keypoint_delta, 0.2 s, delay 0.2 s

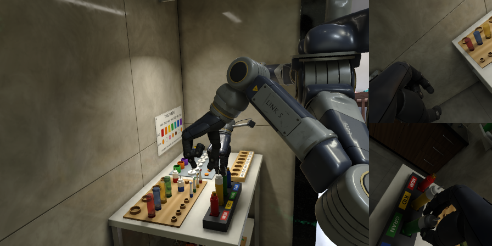R 124 411 934, 0 100 0, -49 0 -87, 19, tips 14 29 124, 24 63 125, 6 63 125, -10 42 56, -22 42 51. L 28 242 595, 0 100 0, 93 0 -37, 14, tips 15 -27 124, 15 -67 126, 6 -44 74, -10 -40 66, -21 -39 60. Base. Camera 545, -1 23 97, 100 6 0

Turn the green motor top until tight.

R501501499500500481500500520t503527489i498485495m499486494r500500500l501500500 L499500500t500501500i500500500m500500500r500500500l500500500 B500500500
